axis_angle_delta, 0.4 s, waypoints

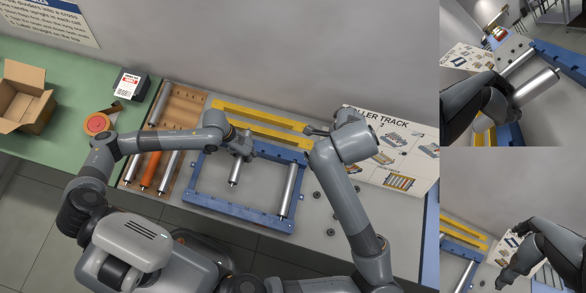R 552 -251 458, 0 0 -100, 100 0 0, 96, tips 17 -13 122, 29 106 124, 6 107 125, -18 107 121. L 505 -24 113, 0 1 -100, -17 99 1, 28, tips 17 -26 123, 26 -70 125, 6 -71 124, -14 -42 56. Base. Camera 124 -143 1221, 32 17 -93, 46 -89 -1

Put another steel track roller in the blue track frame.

right position: 0.0 0.0 0.0
left position: -3.3 -7.3 -1.6; rotation: -0.83 -0.50 -0.24 0.2; gripper: 1.3; thumb: 0.2 -1.8 -0.6; index: -0.1 1.0 -0.3; middle: 0.0 1.0 -0.3; ring: 0.0 0.1 0.1
